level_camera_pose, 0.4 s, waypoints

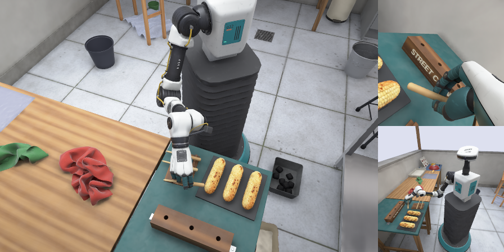R -2 895 434, 5 97 -25, 6 -25 -97, 9, tips 15 35 124, 24 59 126, 7 59 125, -10 41 57, -22 40 52. Base. Camera 989, 0 79 61, 100 0 0
R499724358505597475506475403009t500500500i500500500m500500500r500500500l500500500 B500500500

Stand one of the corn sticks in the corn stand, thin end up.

R509717343487586451547462420000t501512496i499494498m500494498r500501499l500502498
